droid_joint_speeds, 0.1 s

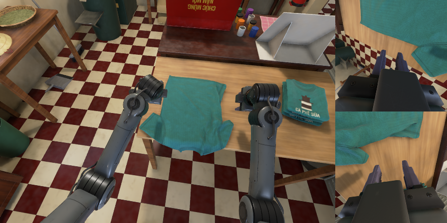R joints 34 1 2 83 -6 -88 -85, 688 -255 913, 47 -1 -88, 88 0 47, 51. L joints 35 0 -17 82 -14 -86 -59, 680 114 911, 51 0 -86, -86 0 -51, 26. Torso joints 387. Base. Head 8 58. Camera 228 10 1506, 53 7 -85, 14 -99 0

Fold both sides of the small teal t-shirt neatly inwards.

[-0.06, -0.01, 0.02, 0.03, -0.03, -0.37, 0.00, 0.48, -0.18, -0.08, 0.14, 0.14, -0.09, -0.26, -0.07, 0.79, 0.000, 0.000, 0.000, 0.00, 0.00, 0.00]
